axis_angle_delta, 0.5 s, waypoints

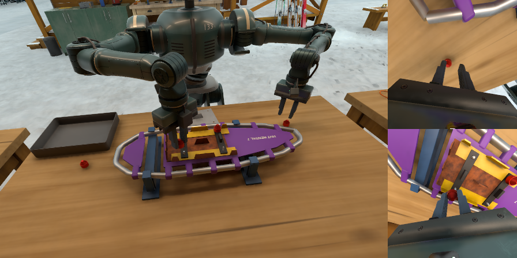R 525 -86 137, 0 0 -100, -63 77 0, 24. L 355 328 68, 0 0 -100, -71 -70 0, 29. Base. Camera 917 -69 501, -77 5 -64, 10 99 -4

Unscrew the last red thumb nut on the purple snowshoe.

right position: 0.4 -9.2 1.6; rotation: 0.00 0.00 -1.00 55.2; gripper: 0.0
left position: 2.6 -9.4 3.6; rotation: 0.00 0.01 -1.00 55.1
base: 0.0 0.0 0.0
